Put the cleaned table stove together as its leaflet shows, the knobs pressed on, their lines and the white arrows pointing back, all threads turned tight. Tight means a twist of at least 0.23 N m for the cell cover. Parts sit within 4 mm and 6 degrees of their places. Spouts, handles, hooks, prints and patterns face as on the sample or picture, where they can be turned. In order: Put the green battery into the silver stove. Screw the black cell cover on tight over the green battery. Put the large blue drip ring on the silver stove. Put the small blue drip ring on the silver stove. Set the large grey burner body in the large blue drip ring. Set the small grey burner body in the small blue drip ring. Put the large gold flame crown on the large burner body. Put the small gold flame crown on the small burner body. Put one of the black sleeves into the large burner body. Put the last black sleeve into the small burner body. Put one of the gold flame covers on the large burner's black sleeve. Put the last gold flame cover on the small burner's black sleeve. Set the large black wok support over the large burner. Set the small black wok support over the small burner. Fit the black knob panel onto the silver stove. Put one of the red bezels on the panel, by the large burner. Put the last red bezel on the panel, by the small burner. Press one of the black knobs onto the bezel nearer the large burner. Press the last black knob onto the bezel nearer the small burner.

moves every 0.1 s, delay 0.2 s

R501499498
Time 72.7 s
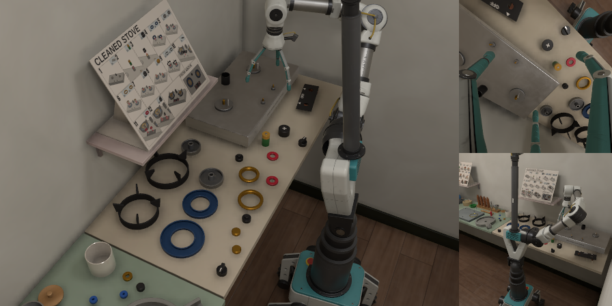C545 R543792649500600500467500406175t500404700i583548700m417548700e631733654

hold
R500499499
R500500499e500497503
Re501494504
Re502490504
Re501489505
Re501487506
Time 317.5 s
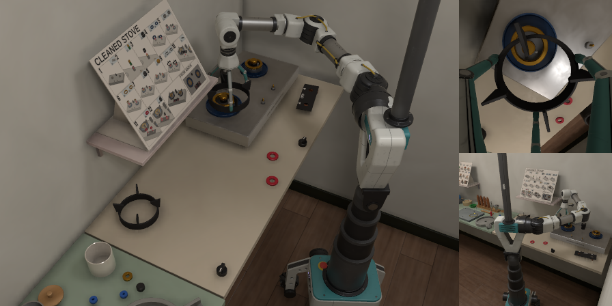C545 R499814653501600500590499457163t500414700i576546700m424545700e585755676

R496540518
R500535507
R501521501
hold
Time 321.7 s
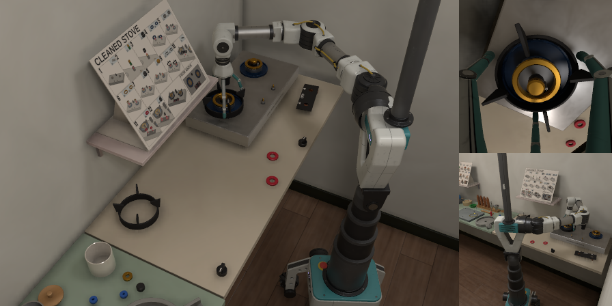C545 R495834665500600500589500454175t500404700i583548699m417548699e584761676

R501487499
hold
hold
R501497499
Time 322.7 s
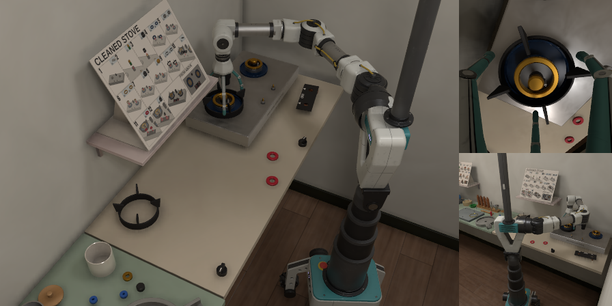C545 R495830665500600500589500454175t500404700i583548699m417548699e584760676

R515450478501500502500
R526463461502500504500e519490506
R535480445503500505500
R537492437503500505500
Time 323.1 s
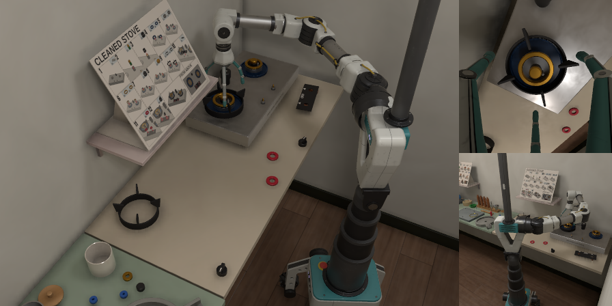C545 R496816663499600500589501454175t500404700i583548699m417548699e585756676

R535500432503500505500
R530503429503500505500
R524504427502500506500
R517505425502500506500
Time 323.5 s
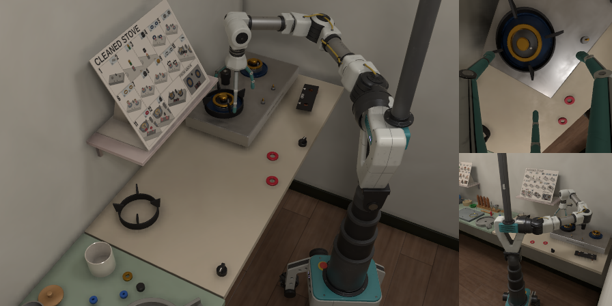C545 R506811644492600504589509454175t500404700i583548699m417548699e591755678

R508506425502500506500e469495487
R498507425503500506500e457491480
R488508426503500506500
R479508429503500506500
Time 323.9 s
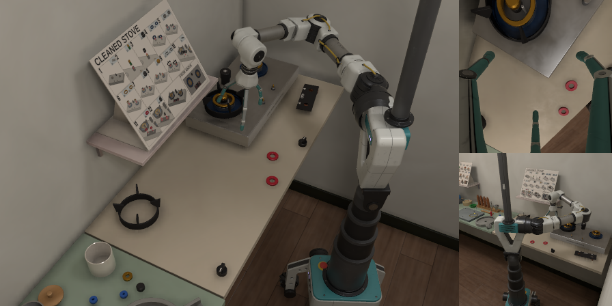C545 R512813621485599508587517455175t500404700i583548699m417548699e585755676

R470509433502500506500
R463510437502500506500
R457510441502500506500
R453510444503500506500
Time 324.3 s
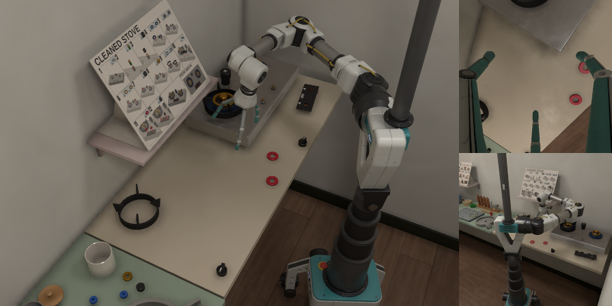C545 R506816598479597512586524455175t500404700i583548699m417548699e566752665

R450510447503500507500e453499451
R447510449503500507500e459499449
R445510452503500507500
R444510453503500507500
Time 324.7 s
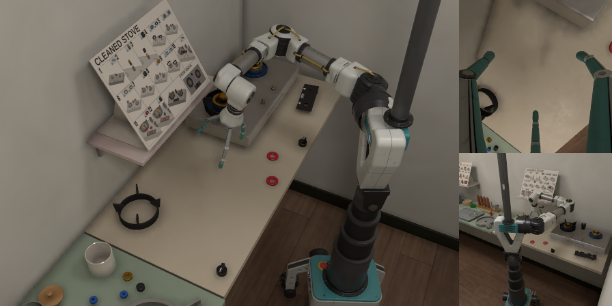C545 R490820580473595515584531456175t500404700i583548699m417548699e549751649

R444510454503500507500
R444510453503499508500
R444510453503499508500
R445510452503500508500
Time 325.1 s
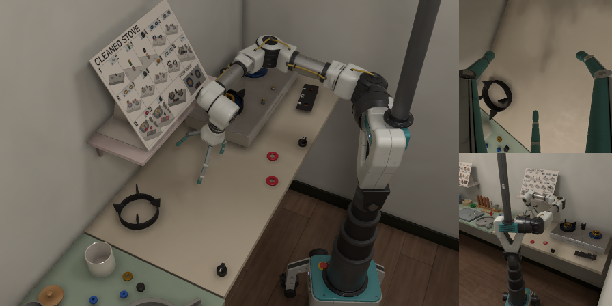C545 R472823565467593518582538457175t500404700i583548699m417548699e536752630

R447510450503500508500
R449510448503500507500
R453509445504499507500
R458508445504499507500
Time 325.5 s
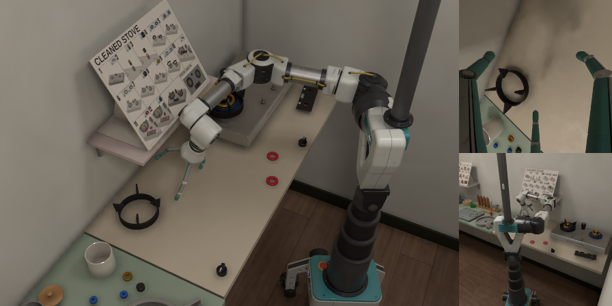C545 R453827550460589521579545458175t500404700i583548699m417548699e529754609

R468507451503499507500
R478505461502500506500
R488502477
R495501488
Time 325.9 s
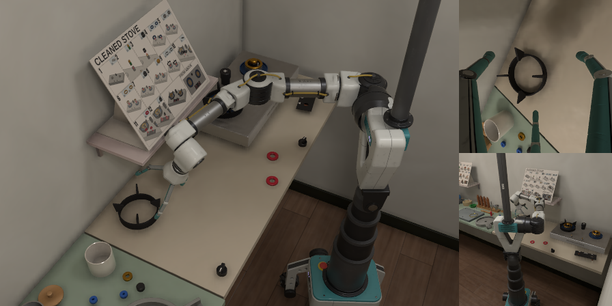C545 R438830532455586525576552461175t500404700i583548699m417548699e526758585

hold
hold
hold
hold
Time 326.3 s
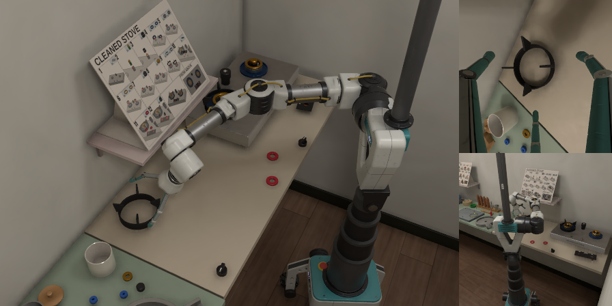C545 R434831527452584526574554461175t500404700i583548699m417548699e526759577

hold
hold
R501499500
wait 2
Rt500509504i496498502m504497502
Rt500551514i476488510m524486510
Rt500597511i444472515m552469515
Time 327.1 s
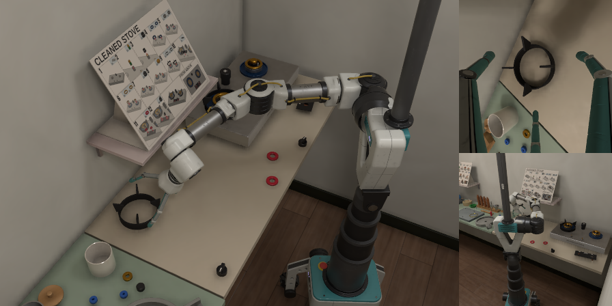C545 R434831527452584525574555461175t500404700i583548699m417548700e526759577

Rt500625487i430466510m566461510
Rt500617458i442472502m556467502
Rt500569463i472487499m527484499
Rt500526481i491496499m508495499
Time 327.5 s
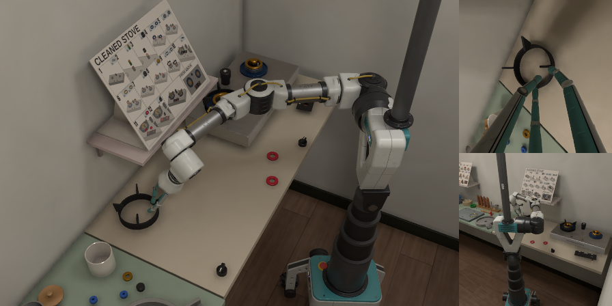C545 R434831527452584525574555461041t500532703i518516715m478512715e526759577

Rt500499500i500500499
Rt500483512i499497490m502500490
Rt500455522i503496468m500502467
Rt500440520i507498445m494506444
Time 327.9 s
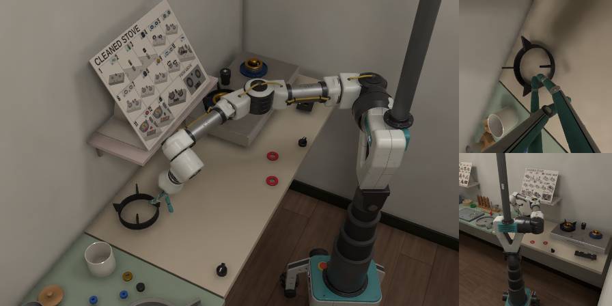C545 R434831527452584525574555461047t500574677i502509713m494502713e526759577

Rt500451511i511501446m489510448
Ri510503468
Rt500488501i502503487m498504488
Rt500492500i502501497m498501497
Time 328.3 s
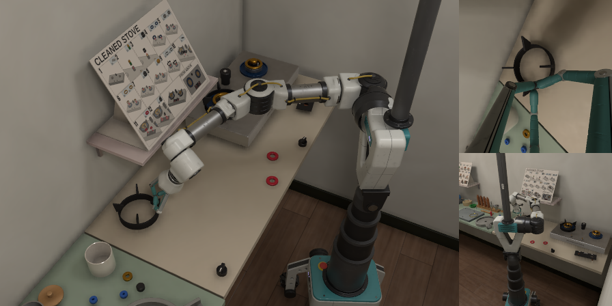C545 R434831527452584525574555461011t500511699i510506652m489505652e526759577

hold
R500505499
R499515500
R497527500
